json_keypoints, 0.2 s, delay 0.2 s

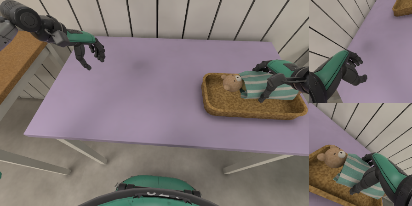R 485 -322 111, 21 0 -98, 98 3 21, 89, tips 16 -12 123, 21 93 125, 4 92 126, -13 86 122, -28 83 109. L 515 263 143, -1 0 -100, -84 54 1, 40, tips 15 -19 124, 21 -74 126, 4 -75 126, -12 -75 121, -28 -77 109. Base. Camera 131 7 497, 54 6 -84, 9 -100 -1
{"right": {"points": [460.2, -321.8, 228.6, 431.6, -323.3, 99.8, 538.6, -319.9, 122.5], "thumb": [16.1, -12.0, 123.1], "index": [20.7, 93.0, 124.9], "middle": [3.9, 91.9, 125.7], "ring": [-12.7, 86.2, 121.7], "little": [-27.8, 83.4, 109.0]}, "left": {"points": [516.0, 262.3, 262.6, 489.8, 278.9, 142.8, 540.4, 246.1, 142.4], "thumb": [15.5, -19.3, 124.3], "index": [21.2, -74.2, 125.5], "middle": [4.3, -74.9, 125.5], "ring": [-12.2, -75.2, 121.3], "little": [-27.7, -76.9, 109.5]}, "base": [0.0, 0.0, 0.000]}

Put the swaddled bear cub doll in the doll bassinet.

{"right": {"points": [459.1, -320.3, 229.1, 437.6, -321.7, 101.9, 530.5, -318.7, 121.6], "thumb": [15.5, 10.9, 127.6], "index": [20.8, 77.3, 125.1], "middle": [3.9, 81.9, 124.6], "ring": [-11.9, 83.7, 121.6], "little": [-27.8, 84.4, 108.9]}, "left": {"points": [515.9, 262.6, 262.9, 489.5, 279.4, 143.1, 540.6, 246.3, 142.7], "thumb": [15.4, -19.1, 124.3], "index": [20.9, -74.8, 125.4], "little": [-27.9, -76.4, 109.6]}, "base": [0.1, 0.0, 0.000]}
